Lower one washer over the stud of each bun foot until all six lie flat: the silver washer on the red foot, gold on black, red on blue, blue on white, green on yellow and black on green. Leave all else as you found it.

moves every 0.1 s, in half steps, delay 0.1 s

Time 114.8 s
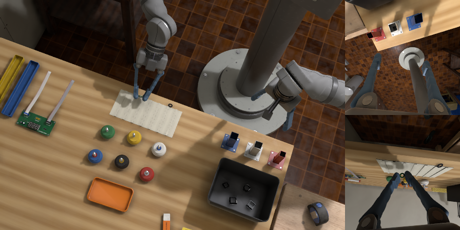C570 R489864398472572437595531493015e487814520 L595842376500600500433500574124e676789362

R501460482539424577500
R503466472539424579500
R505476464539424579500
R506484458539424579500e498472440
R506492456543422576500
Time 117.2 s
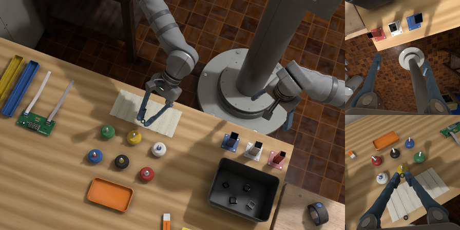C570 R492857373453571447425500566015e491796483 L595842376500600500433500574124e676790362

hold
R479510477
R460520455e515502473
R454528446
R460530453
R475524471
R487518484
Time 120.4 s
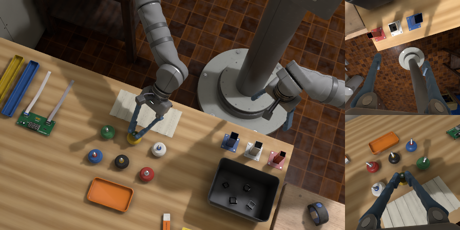C570 R484864364453571447425500566015e494798477 L595842376500600500433500574124e676790362

R500500498
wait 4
R500502500
hold
R500504500
R500506500
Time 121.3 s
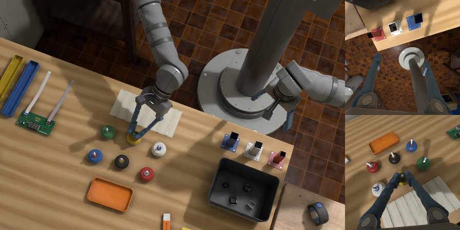C570 R484864364453571447425500566015e494799477 L595842376500600500433500574124e676790362

R500508500
hold
hold
hold
hold
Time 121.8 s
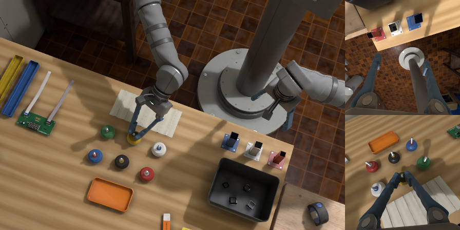C570 R484866364453571447425500566015e495799477 L595842376500600500433500574124e676790362

R500500500500500500510
hold
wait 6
R500498500
R500490500
R502476502
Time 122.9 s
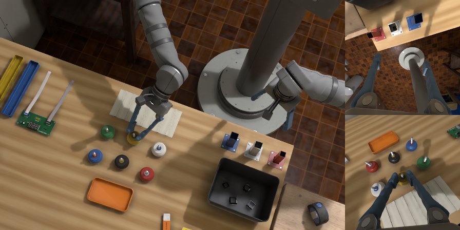C570 R484865364453571447425500566025e494799477 L595842376500600500433500574124e676790362

R506452508498504496500
R515438515492512488500
R523444525483528475500
R531464533472546459500
R539482539464562445500
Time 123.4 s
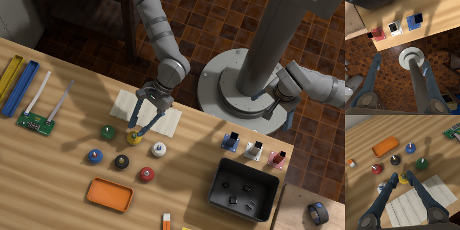C570 R487856367454572447432510572025e492796480 L595842376500600500433500574124e677790362

R544494544458574434487
R548498548453582430500
R550502550451584426500e488528542
R552502550451584426500
R550500550451586426500
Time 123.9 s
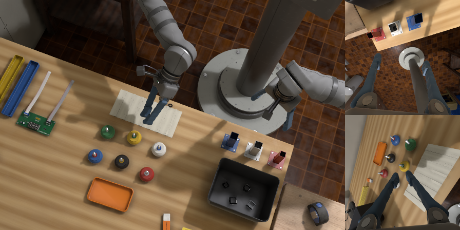C570 R496855376461575446490554583012e489801489 L595842376500600500433500574124e677790362

R550500550455586426500
R550500550459588423500
R550502550463590423500
R548506550465590423500
R546518546467590423500
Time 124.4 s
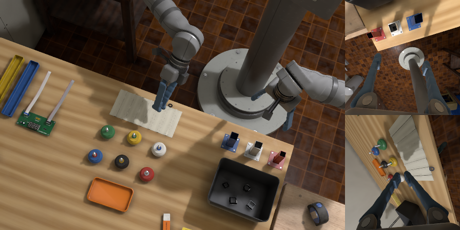C570 R507855386467577445564561547012e489808496 L595842376500600500433500574124e677790362

R540532541467590423500
R529548527467590423500
R519556517469584427500
R508554508474574437500
R502544504478558451500
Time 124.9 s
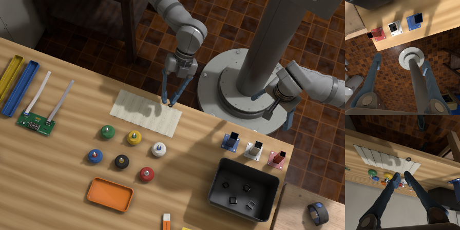C570 R513863392475579444597520485012e491818503 L595842376500600500433500574124e677790362

R502528500487536468500
R500514500
hold
R500502500498502498500
hold
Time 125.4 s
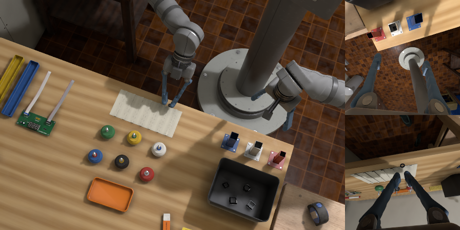C570 R513867393478579443593500464012e492822505 L595842376500600500433500574124e677790362

hold
hold
R500512502
R500524502
R500530502
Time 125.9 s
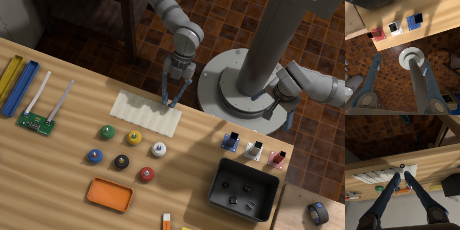C570 R513869393478579443593500464012e492823506 L595842376500600500433500574124e676789362

R502530502e502506502
R502526500
R500524500
R500516500
hold
